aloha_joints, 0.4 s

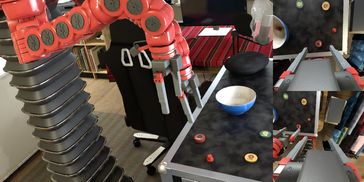R joints 52 36 -28 4 16 -38 8, 666 -255 497, 0 0 -100, 0 -100 0, 80. L joints 23 31 -34 -1 -4 -27 45, 650 -78 341, 17 0 -98, 0 -100 0, 80. Torso joints 838. Camera 1027 -913 939, -52 72 -46, 85 48 -20
[0.401, 0.541, -0.587, -0.011, -0.077, -0.474, 0.786, 1.00, 0.910, 0.626, -0.482, 0.062, 0.276, -0.661, 0.145, 1.00, 0.838]

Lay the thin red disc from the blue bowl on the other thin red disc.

done
